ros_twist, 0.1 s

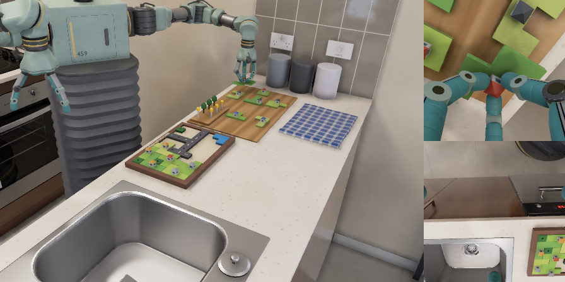R 423 -222 234, 0 0 -100, 0 100 0, 142, tips 0 -82 147, 71 41 147, -71 41 147. L 126 670 68, 1 0 -100, 3 -100 0, 15, tips 0 17 146, 13 -7 146, -13 -8 147. Base. Camera 1512 -333 694, -74 45 -49, 50 87 5

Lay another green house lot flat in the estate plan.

right_twist: {linear: {x: 0.000, y: 0.000, z: 0.000}, angular: {x: 0.00, y: 0.00, z: 0.00}}
right_gripper: {position: 0.142}
right_thumb: {thumb_x: 0.000, thumb_y: 0.000, thumb_z: 0.000}
right_index: {index_x: 0.000, index_y: 0.000, index_z: 0.000}
right_middle: {middle_x: 0.000, middle_y: 0.000, middle_z: 0.000}
left_twist: {linear: {x: 0.185, y: -0.204, z: 0.039}, angular: {x: -0.02, y: 0.07, z: 0.00}}
left_gripper: {position: 0.001}
left_thumb: {thumb_x: 0.000, thumb_y: 0.000, thumb_z: 0.000}
left_index: {index_x: 0.000, index_y: 0.000, index_z: 0.000}
left_middle: {middle_x: 0.000, middle_y: 0.000, middle_z: 0.000}
cmd_vel: {linear: {x: 0.000, y: 0.000}, angular: {z: 0.00}}
